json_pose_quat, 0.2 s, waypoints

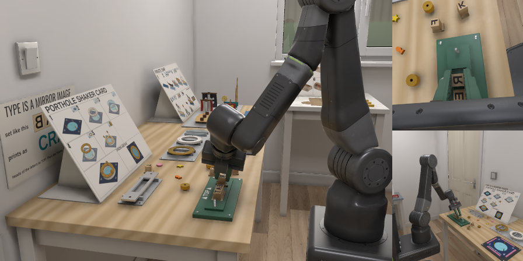R 410 13 56, 17 -55 -82, -99 -9 -14, 19. Base. Camera 179 961 452, 30 -92 -26, -95 -31 -1
{"arm": {"position": [0.410, 0.013, 0.056], "rotation": [0.148, 0.690, -0.658, 0.261], "gripper": 0.019}, "base": [0.000, 0.000, 0.000]}

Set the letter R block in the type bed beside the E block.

{"arm": {"position": [0.410, 0.018, 0.050], "gripper": 0.011}}
